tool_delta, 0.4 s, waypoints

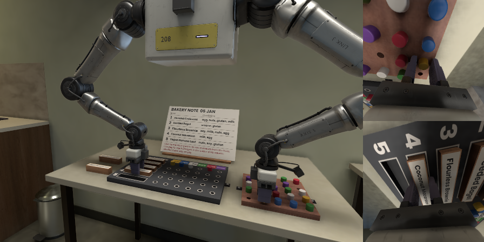R -186 355 799, 0 100 0, 33 0 94, 24. L 287 351 602, 0 100 0, -32 0 -95, 30. Camera 372, 0 16 99, 100 -2 0

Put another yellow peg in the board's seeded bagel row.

R500500501500500500515 L499500505500500500480
